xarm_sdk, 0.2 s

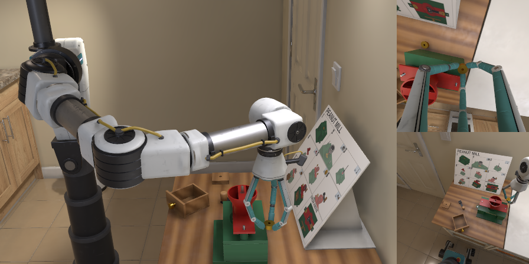R 572 -325 125, 0 0 -100, -34 -94 0, 21, tips 0 -17 198, 14 8 199, -15 9 199. Camera 430 -1231 779, -2 92 -40, 100 0 -6
arm.set_servo_cartesian([572.1, -324.7, 124.8, 180.0, -0.2, -19.9])
arm.set_gripper_position(100)
arm.move_thumb(0.0, -17.1, 198.4)
arm.move_index(13.9, 7.7, 199.1)
arm.move_middle(-14.9, 8.6, 199.1)

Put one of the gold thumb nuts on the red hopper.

arm.set_servo_cartesian([539.6, -319.3, 148.4, 180.0, -0.1, -31.4])
arm.set_gripper_position(28)
arm.move_thumb(0.0, -3.1, 194.3)
arm.move_index(-6.2, -3.8, 190.5)
arm.move_middle(6.0, -3.1, 190.4)
